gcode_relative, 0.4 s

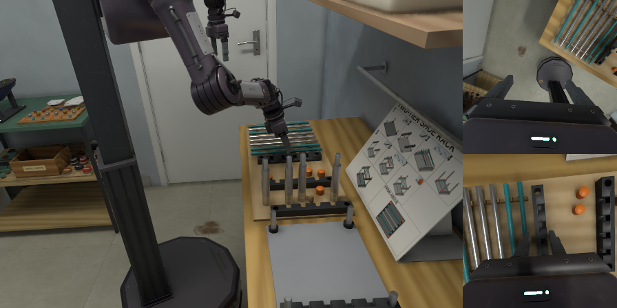R 457 -136 69, 31 -14 -94, -40 -92 0, 37. L 372 245 333, 0 0 -100, 0 -100 0, 110. Base. Camera -85 -1015 634, 30 81 -49, 92 -39 -8

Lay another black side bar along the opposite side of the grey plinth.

T1 G91 G1 X-0.1 Y-0.6 Z-5.8
T2 G91 G1 X-0.4 Y-0.2 Z0.2
